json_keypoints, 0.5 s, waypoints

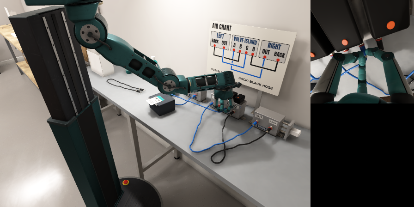R 526 346 920, 4 12 -99, 19 -98 -11, 4, tips 0 -6 148, 15 9 153, -6 4 149. Base. Camera 543 -605 1575, -32 77 -55, 94 34 -7
{"arm": {"points": [520.4, 332.0, 1039.0, 523.5, 358.0, 921.3, 528.1, 334.8, 918.7], "thumb": [0.0, -5.5, 148.2], "index": [15.4, 8.9, 152.8], "middle": [-6.2, 3.6, 149.5]}, "base": [0.0, 0.0, 0.000]}

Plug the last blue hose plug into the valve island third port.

{"arm": {"points": [521.9, 331.2, 1038.0, 522.9, 369.0, 921.5, 532.7, 321.0, 916.4], "thumb": [0.0, -20.2, 152.2], "index": [18.4, 10.9, 151.9], "middle": [-23.6, 13.7, 153.9]}, "base": [0.0, 0.0, -0.001]}
